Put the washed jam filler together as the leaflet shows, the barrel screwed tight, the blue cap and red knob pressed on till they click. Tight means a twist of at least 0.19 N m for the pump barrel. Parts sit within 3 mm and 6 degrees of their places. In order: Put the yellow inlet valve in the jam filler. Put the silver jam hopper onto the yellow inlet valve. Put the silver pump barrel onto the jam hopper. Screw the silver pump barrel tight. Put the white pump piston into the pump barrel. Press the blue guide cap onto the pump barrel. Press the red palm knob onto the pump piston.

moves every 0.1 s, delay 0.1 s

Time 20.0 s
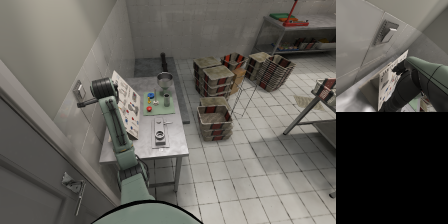C546 R428641387500600500465500594115t519487648i527625649m505626650r484626645e469643303 E479547

hold
B500500498
B500500494
B500500488
B500500482
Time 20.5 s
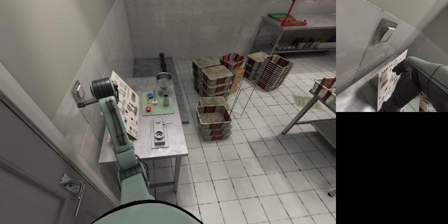C546 R428641387500600500465500594115t519487648i527625649m505626650r484626645e469643303 E479547

B500500476
R501500500 B500500470
B500500465
R501500501 B500500460
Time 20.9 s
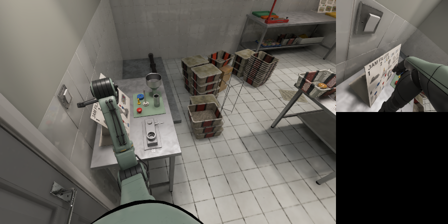C546 R428641387500600500465500594115t519487648i527625649m505626650r484626645e469643303 E479547

B500500455
B500500451
B500500447
R501499500 B500500444
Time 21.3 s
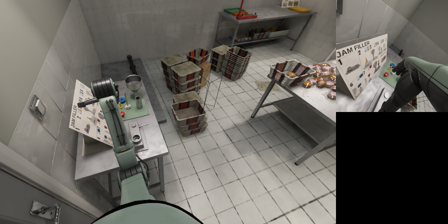C546 R428641387500600500465500594115t519487648i527625649m505626650r484626645e469643303 E479547

B500500440
B500500437
B500500435
B500500434
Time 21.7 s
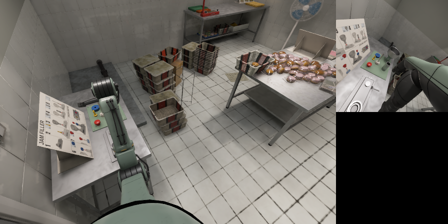C546 R428641387500600500465500594115t519487648i527625649m505626650r484626645e469643304 E479547

B500500433
B500500433
B500500432
B500500432
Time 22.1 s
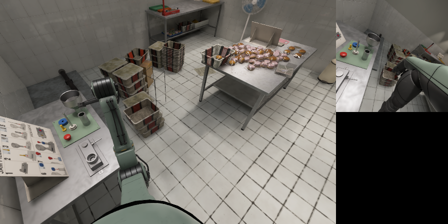C546 R428641387500600500465500594115t519487648i527625649m505626650r484626645e469643304 E479547

B500500434
B500500436
B500500437
B500500439
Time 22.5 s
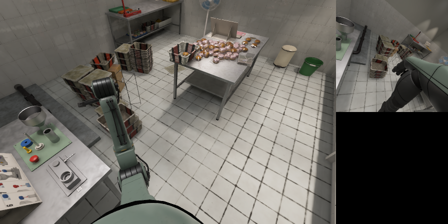C546 R428641387500600500465500594115t519487648i527625649m505626650r484626645e469643304 E479547

B500500443
B500500446
B500500450
B500500454
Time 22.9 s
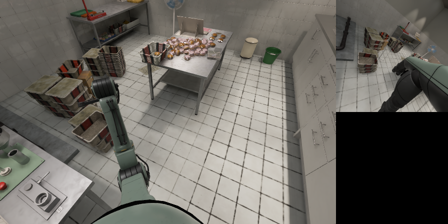C546 R428641387500600500465500594115t519487648i527625649m505626650r484626645e469643304 E479547

B500500459
R499500499 B500500464
B500500469
B500500475
